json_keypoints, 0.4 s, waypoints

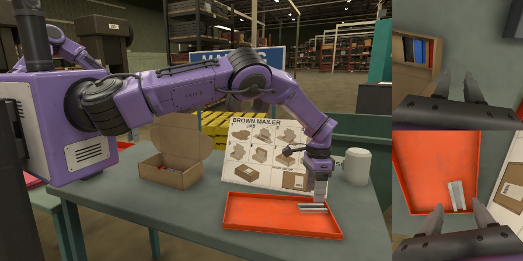R 525 -574 66, 0 0 -100, 85 52 0, 61. L 455 178 153, 0 -10 -99, -3 99 -10, 30. Base. Camera -247 -694 476, 78 57 -27, 58 -81 -4
{"right": {"points": [525.2, -573.4, 186.2, 491.0, -594.7, 66.2, 559.7, -552.4, 66.2]}, "left": {"points": [454.6, 190.1, 272.4, 454.3, 202.5, 150.4, 455.7, 152.8, 155.6]}, "base": [0.0, 0.0, 0.000]}

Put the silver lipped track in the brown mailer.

{"right": {"points": [525.6, -573.4, 138.9, 492.7, -593.9, 18.9, 558.9, -553.2, 19.0]}, "left": {"points": [455.1, 189.7, 272.2, 454.8, 202.1, 150.2, 456.2, 152.4, 155.4]}}
